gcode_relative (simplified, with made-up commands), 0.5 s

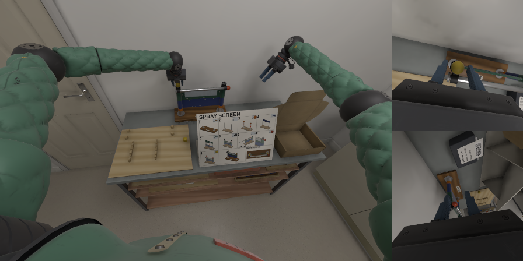R 1038 -281 1135, -13 49 -86, -97 -25 0, 34. L 978 251 1086, 43 11 -90, 25 -97 0, 46. Base. Head 8 48. Camera 148 11 1600, 65 9 -75, 14 -99 0

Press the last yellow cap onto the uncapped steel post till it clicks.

T1 G91 G1 X0.4 Y0.0 Z-0.3
T2 G91 G1 X-30.9 Y-8.1 Z38.2 A-0.1 B0.0 C-1.7 S46.0
